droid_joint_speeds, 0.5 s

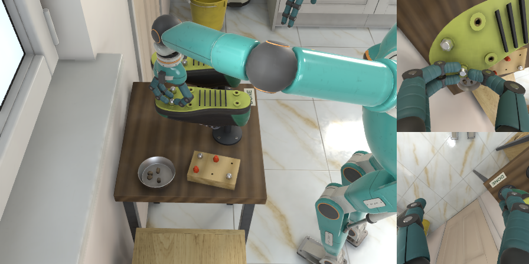R joints 115 44 -64 104 103 -99 -2, 420 -16 260, 0 0 -100, 0 100 0, 126, tips 0 -75 146, 12 74 147, -12 74 147. L joints -54 135 59 74 -62 73 -161, 517 453 164, 0 0 -100, -99 -17 0, 10, tips 0 16 130, 12 -11 131, -12 -12 132. Torso joints 425. Base. Camera -38 994 971, 41 -48 -77, -76 -65 1

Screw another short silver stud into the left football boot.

[0.00, 0.00, 0.00, 0.00, 0.00, 0.00, 0.00, 0.00, 0.000, 0.000, 0.000, 0.000, 0.000, 0.000, 0.000, 0.000, 0.000, 0.09, 0.02, -0.12, 0.00, 0.07, -0.02, 1.08, 0.88, 0.000, -0.003, -0.002, 0.000, -0.003, 0.000, 0.000, -0.003, -0.002, 0.000, 0.000, 0.000, 0.000]
